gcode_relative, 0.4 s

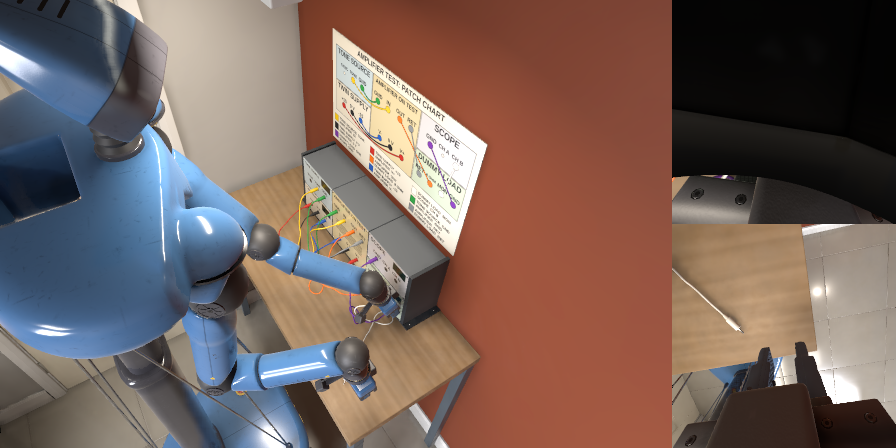R 322 -343 153, 14 -1 -99, 0 -100 1, 26. L 570 -149 61, 41 0 -91, 0 -100 0, 27. Base. Camera 20 -718 1318, 35 57 -74, 85 -52 0

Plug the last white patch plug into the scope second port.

T1 G91 G1 X1.2 Y4.6 Z-2.7 A-0.1 B-0.2 C-8.0 S29.9
T2 G91 G1 X-26.6 Y-1.0 Z12.4
